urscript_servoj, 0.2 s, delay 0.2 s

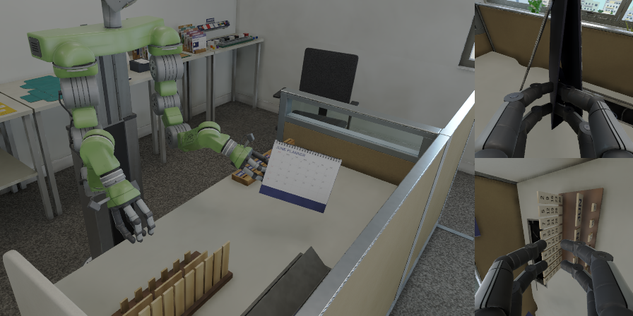R joints 28 14 38 91 74 -145 -139, 583 -391 257, 56 0 -83, -83 1 -56, 20, tips 18 -18 147, 18 18 147, -18 18 147, -18 -18 147. L joints -22 -10 52 79 118 81 -71, 659 113 241, 86 28 -42, 34 -94 9, 0, tips 19 5 144, 18 -6 145, -18 -6 145, -18 4 145. Torso joints 649. Base. Camera 1250 -889 939, -52 71 -48, 79 61 4
servoj([0.4817, 0.2468, 0.6567, 1.5942, 1.2900, -2.5358, -2.4305]) # right
rq_move(215) # right
set_thumb([0.018, -0.018, 0.147]) # right
set_index([0.018, 0.018, 0.147]) # right
set_middle([-0.018, 0.018, 0.147]) # right
set_ring([-0.018, -0.018, 0.147]) # right
servoj([-0.3921, -0.1785, 0.9155, 1.3817, 2.0610, 1.4059, -1.2379]) # left
rq_move(255) # left
set_thumb([0.019, 0.005, 0.144]) # left
set_index([0.018, -0.006, 0.145]) # left
set_middle([-0.018, -0.006, 0.145]) # left
set_ring([-0.018, 0.004, 0.145]) # left
set_torso([0.649])
set_base([0.000, 0.000, 0.0000])

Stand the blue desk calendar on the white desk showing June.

servoj([0.4870, 0.2494, 0.6523, 1.5923, 1.2905, -2.5314, -2.4363]) # right
set_index([0.018, 0.018, 0.146]) # right
set_middle([-0.018, 0.018, 0.146]) # right
servoj([-0.3985, -0.1776, 0.9128, 1.3816, 2.0517, 1.4017, -1.2309]) # left
set_thumb([0.018, -0.024, 0.122]) # left
set_index([0.017, 0.021, 0.131]) # left
set_middle([-0.019, 0.025, 0.125]) # left
set_ring([-0.019, -0.033, 0.115]) # left
set_base([-0.001, -0.002, 0.0006])
